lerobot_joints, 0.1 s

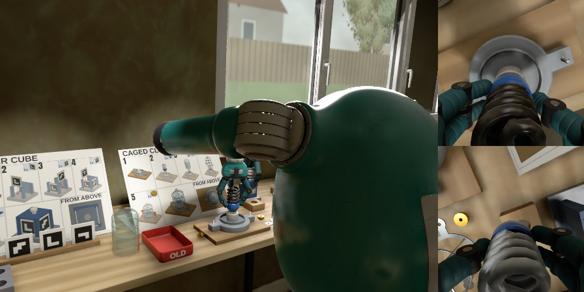R joints 74 37 -47 72 -112 100 -120, 563 -161 127, -1 1 -100, 95 -30 -1, 37, tips 0 -27 145, 12 27 146, -12 27 146. L joints 86 31 -74 91 -101 86 -39, 453 9 103, 1 0 -100, -42 -91 -1, 37, tips 0 27 145, 12 -26 146, -12 -27 147. Torso joints 472. Base. Camera -456 650 512, 83 -53 -19, -53 -85 3
{"right_j1.pos": 74.1, "right_j2.pos": 36.7, "right_j3.pos": -46.7, "right_j4.pos": 71.7, "right_j5.pos": -112.4, "right_j6.pos": 99.6, "right_j7.pos": -120.2, "right_grip.pos": 29, "right_thumb_x.pos": 0.0, "right_thumb_y.pos": -26.9, "right_thumb_z.pos": 144.9, "right_index_x.pos": 11.5, "right_index_y.pos": 27.1, "right_index_z.pos": 146.0, "right_middle_x.pos": -11.5, "right_middle_y.pos": 27.5, "right_middle_z.pos": 146.3, "left_j1.pos": 85.8, "left_j2.pos": 31.3, "left_j3.pos": -73.5, "left_j4.pos": 90.6, "left_j5.pos": -101.2, "left_j6.pos": 86.1, "left_j7.pos": -38.7, "left_grip.pos": 29, "left_thumb_x.pos": 0.0, "left_thumb_y.pos": 27.4, "left_thumb_z.pos": 145.3, "left_index_x.pos": 11.5, "left_index_y.pos": -26.1, "left_index_z.pos": 146.4, "left_middle_x.pos": -11.5, "left_middle_y.pos": -27.1, "left_middle_z.pos": 146.7, "t1.pos": 472.4, "forward.pos": 0.0, "left.pos": 0.0, "turn_left.pos": 0.0}

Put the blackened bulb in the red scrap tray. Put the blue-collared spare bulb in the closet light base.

{"right_j1.pos": 74.5, "right_j2.pos": 36.6, "right_j3.pos": -46.5, "right_j4.pos": 73.7, "right_j5.pos": -111.8, "right_j6.pos": 100.9, "right_j7.pos": -118.1, "right_grip.pos": 18, "right_thumb_x.pos": 0.0, "right_thumb_y.pos": -12.4, "right_thumb_z.pos": 140.6, "right_index_x.pos": 11.5, "right_index_y.pos": 15.4, "right_index_z.pos": 143.0, "right_middle_x.pos": -11.5, "right_middle_y.pos": 14.7, "right_middle_z.pos": 143.3, "left_j1.pos": 84.7, "left_j2.pos": 30.8, "left_j3.pos": -72.0, "left_j4.pos": 90.7, "left_j5.pos": -102.2, "left_j6.pos": 87.7, "left_j7.pos": -11.7, "left_grip.pos": 17, "left_thumb_x.pos": 0.0, "left_thumb_y.pos": 10.5, "left_thumb_z.pos": 139.6, "left_index_x.pos": 11.5, "left_index_y.pos": -14.3, "left_index_z.pos": 143.4, "left_middle_x.pos": -11.5, "left_middle_y.pos": -13.2, "left_middle_z.pos": 142.8, "t1.pos": 472.4, "forward.pos": -0.1, "left.pos": 0.1, "turn_left.pos": 0.0}
